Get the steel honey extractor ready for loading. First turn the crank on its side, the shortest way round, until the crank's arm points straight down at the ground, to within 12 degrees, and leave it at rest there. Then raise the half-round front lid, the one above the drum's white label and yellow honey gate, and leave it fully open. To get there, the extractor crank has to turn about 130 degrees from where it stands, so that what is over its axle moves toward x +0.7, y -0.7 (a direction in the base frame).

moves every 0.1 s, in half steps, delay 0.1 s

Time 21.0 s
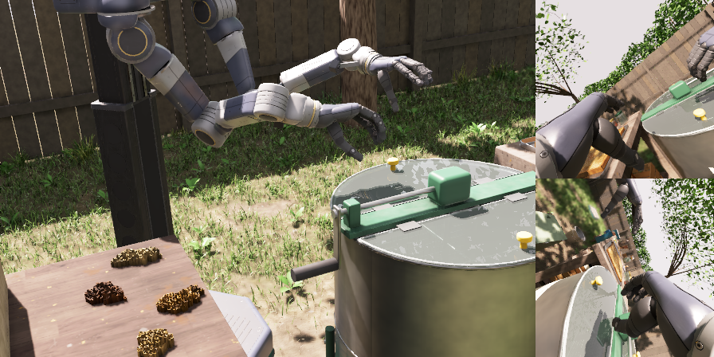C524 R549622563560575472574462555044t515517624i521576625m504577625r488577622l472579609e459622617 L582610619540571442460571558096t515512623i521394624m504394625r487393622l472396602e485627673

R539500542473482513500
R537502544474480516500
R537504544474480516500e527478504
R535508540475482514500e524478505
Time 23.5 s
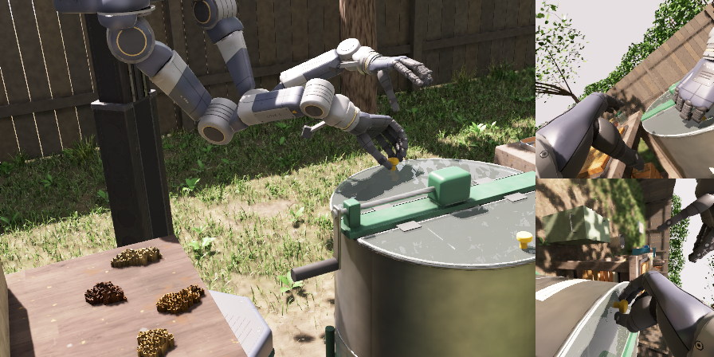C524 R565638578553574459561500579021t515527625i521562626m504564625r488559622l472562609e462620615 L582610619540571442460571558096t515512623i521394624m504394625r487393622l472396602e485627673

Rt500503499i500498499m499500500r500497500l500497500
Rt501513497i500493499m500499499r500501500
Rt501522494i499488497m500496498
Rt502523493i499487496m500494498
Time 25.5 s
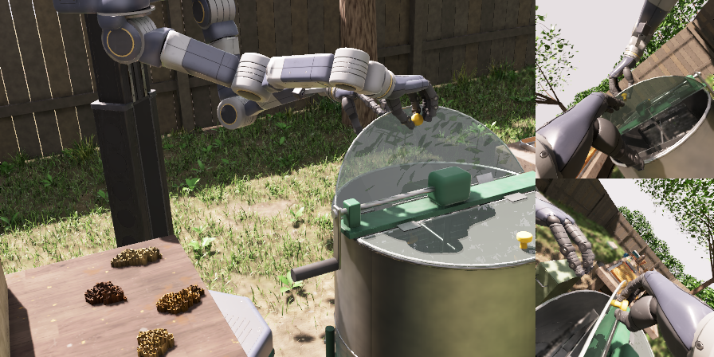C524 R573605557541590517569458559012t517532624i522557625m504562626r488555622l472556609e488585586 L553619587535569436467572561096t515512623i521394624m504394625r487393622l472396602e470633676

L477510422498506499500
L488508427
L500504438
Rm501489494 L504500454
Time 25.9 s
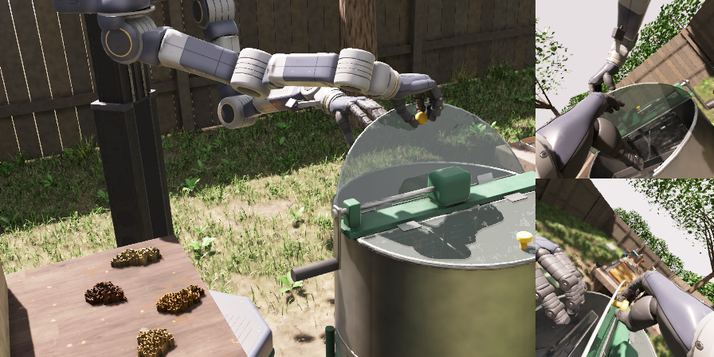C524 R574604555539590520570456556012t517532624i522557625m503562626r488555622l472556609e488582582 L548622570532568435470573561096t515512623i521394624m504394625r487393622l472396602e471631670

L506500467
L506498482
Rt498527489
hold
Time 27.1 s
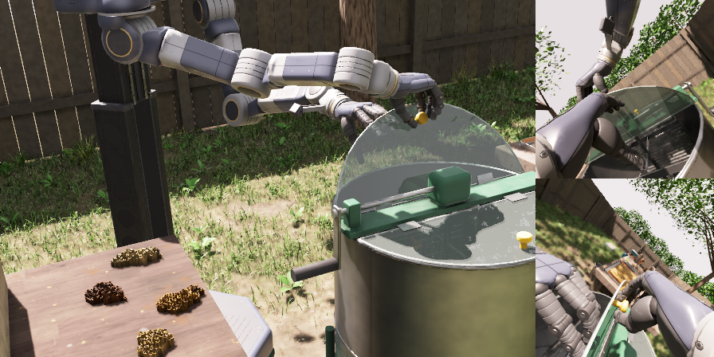C524 R574604554539590520570457557020t517529624i522561624m503566626r488559622l472560609e488582582 L550622561532568434470573562096t515512623i521394624m504394625r487393622l472396602e475627664

R498496503t498488501i500516501m500511500l500513501
R493482500t499493500i499509500r500513500l500512500
R486464492l501506499
R476442483496498499500 L499498502
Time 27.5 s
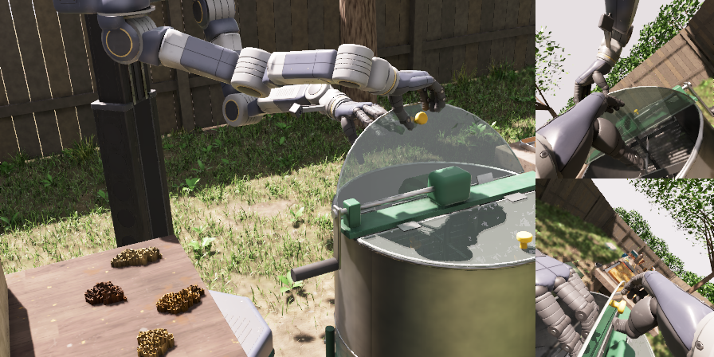C524 R573601554539590520570457557046t515516624i521577625m503578625r487576622l472577610e488582582 L550622561532568434470573562096t515512623i521394624m504394625r487393622l472396602e475627664

R469426475493498500500m501500500
R466420468493496500500l500501500 L502492494
R466420461492494501500 L506486485
R465424456492496501500 L511480471
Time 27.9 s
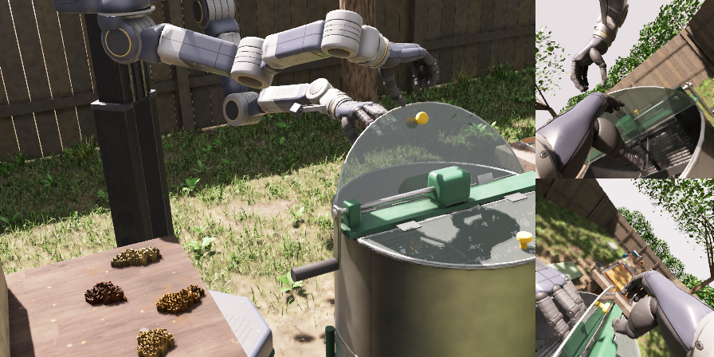C524 R567586547539591516569460560046t515516624i521577625m504578625r487578622l472580609e488576579 L550621560532568434470573562096t515512623i521394624m504395625r487393622l472396602e475627663

R467432457492496501500 L514478463
R472446467493496500500 L516480460
R479462478496498499500 L517482458
R489480492 L517486458
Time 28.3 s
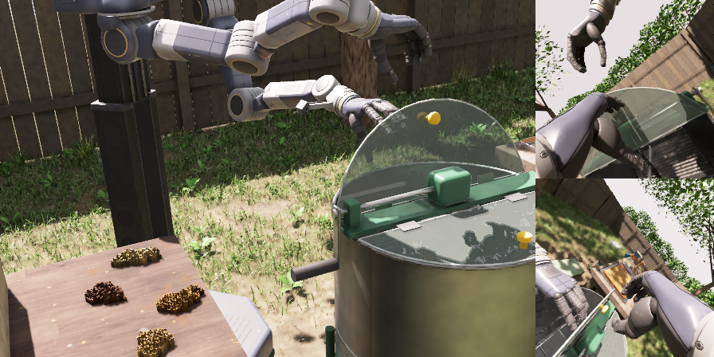C524 R561572538539592512567464565047t515516624i521577625m504578625r487578622l472580609e487566570 L554617551532568434470573562096t515512623i521395625m504394625r487393622l472396602e479622657

L516488460i500498499
R499498504 L514492466
L511496474
R498498503 L508498481i500498499
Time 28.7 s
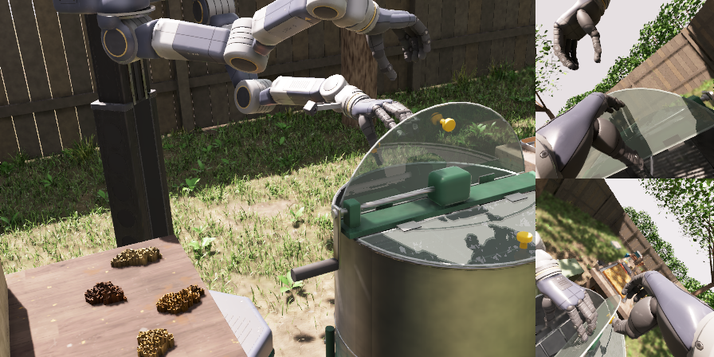C524 R560571537538592511567464565047t515516624i521577625m504578625r487578622l472580609e486564568 L558615542532568434470573562096t515512623i521396625m504394625r487393622l472396602e485614650

L504498488
L501496496
hold
hold
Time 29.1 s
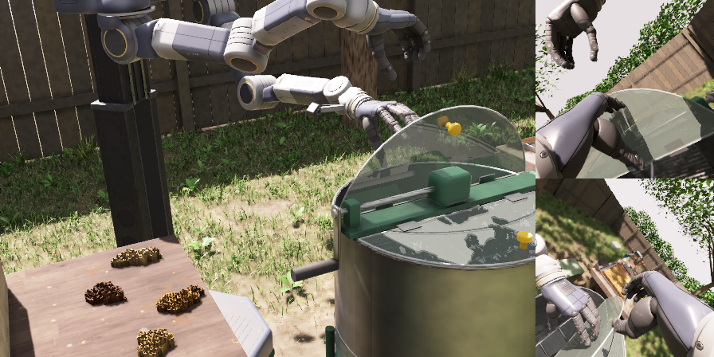C524 R560571537538592511567464565047t515516624i521577625m504578625r487578622l472580609e486564568 L559615539532568434471573562096t515512623i521398625m504394625r487393622l472396602e487611648

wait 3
L497498505
R497498505
hold
hold
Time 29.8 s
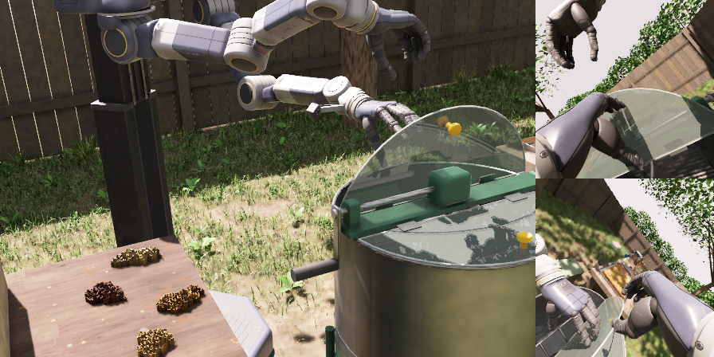C524 R560571537538592511567464565047t515516624i521577625m504578625r487578622l472580609e486564569 L559615539532568434470573562096t515512623i521398625m504394625r487393622l472396602e487611649

hold
L490496517
L483496534
L476494554
L473490572e461544534
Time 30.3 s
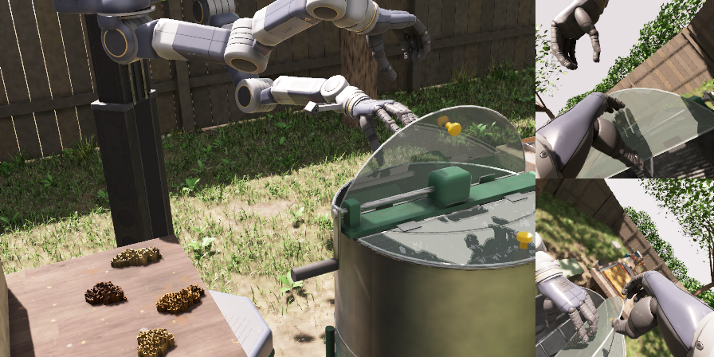C524 R560571537538592512567464565047t515516624i521577625m504578625r487578622l472580609e486564569 L557615543532568434470573562096t515512623i521398625m504394625r487393622l472396602e485615651

L474488585
L477486587
L481486585
L487484580
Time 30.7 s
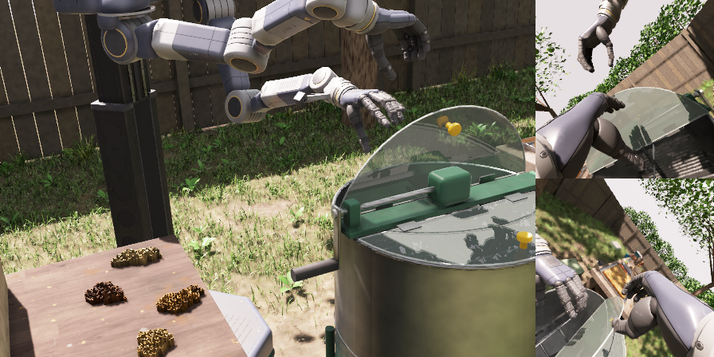C524 R560571537538592512567464565047t515516624i521577625m504578625r487578622l472580609e486564569 L552613560532568434471573561096t515512623i521398625m504394625r487393622l472396602e477624660

L492484563499500502500
L496488544
L498494523
hold
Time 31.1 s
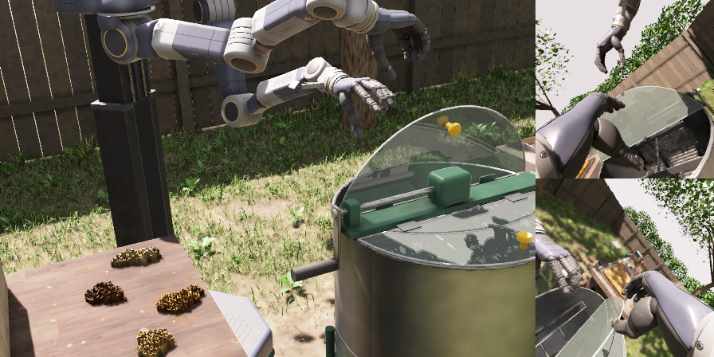C524 R560571537538592511567464565047t515516624i521577625m504578625r487578622l472580609e486564568 L550610573532568434470573561096t515512623i521398625m504394625r487393622l472396602e474629667

L499498502
hold
hold
hold
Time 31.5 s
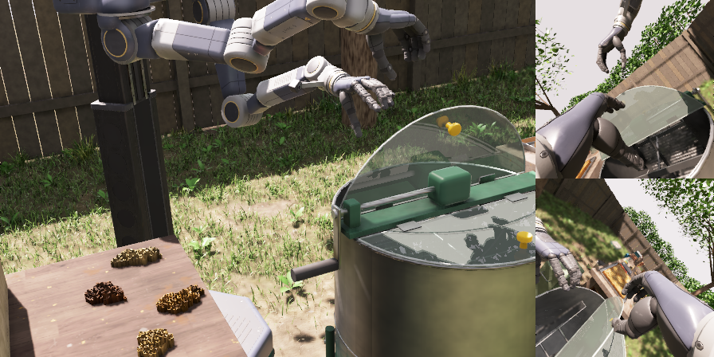C524 R560571537538592511567464565047t515516624i521577625m504578625r487578622l472580609e486564568 L550610574532568434470573561096t515512623i521398625m504394625r487393622l472396602e474629667

L499498502
hold
hold
hold
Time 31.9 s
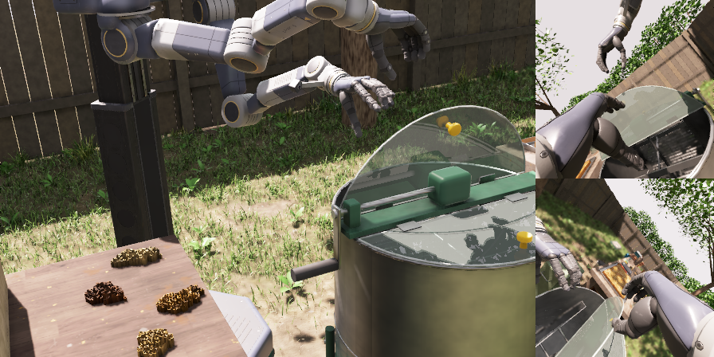C524 R560571537538592511567464565047t515516624i521577625m504578625r487578622l472580609e486564568 L550610574532568434470573561096t515512623i521398625m504394625r487393622l472396602e474629667

hold
